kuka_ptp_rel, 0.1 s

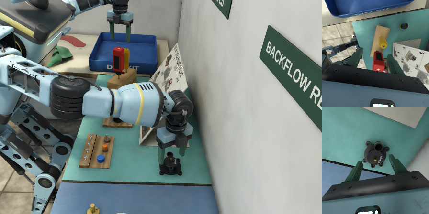R joints 119 36 -100 58 95 -80 -102, 649 -339 54, 0 1 -100, 83 55 0, 75. L joints 135 56 -81 125 -70 102 -36, 389 234 250, 0 0 -100, 95 -32 0, 69. Torso joints 371. Base. Camera 580 -1047 703, 2 84 -54, 100 3 8

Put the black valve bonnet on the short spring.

R: PTP_REL {A1 -0.97, A2 -0.40, A3 0.09, A4 -0.62, A5 -0.31, A6 0.77, A7 -0.17}
L: GRIP(69.1)
